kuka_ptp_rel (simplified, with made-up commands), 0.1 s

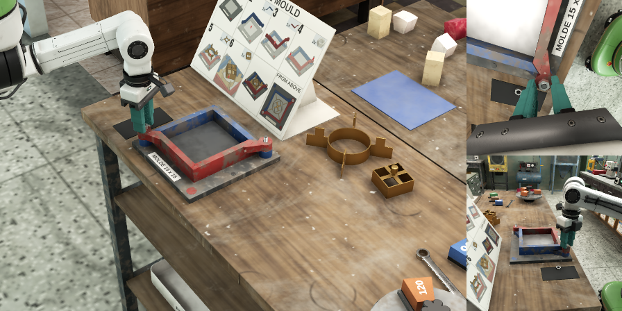R joints -84 54 88 109 -56 -102 -138, 693 151 75, 0 0 -100, -88 -47 0, 26. Torso joints 526. Base. Camera 30 -1167 1164, 44 63 -63, 81 -58 -1

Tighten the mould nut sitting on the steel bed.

GRIP(0.1)
